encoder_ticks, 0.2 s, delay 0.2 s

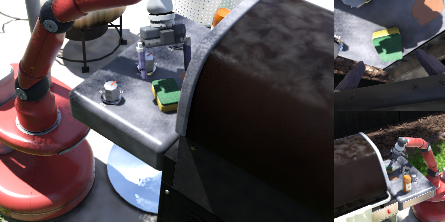R joints -5 18 15 48 -27 97 47, 577 54 947, 36 -26 -89, 58 81 0, 110. Torso joints 183. Camera 1065 -716 1734, -36 59 -72, 81 58 7
1989,2252,2224,2592,1745,3157,2586,110,183

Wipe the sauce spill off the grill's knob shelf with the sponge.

2005,2237,2220,2662,1757,3102,2596,110,183
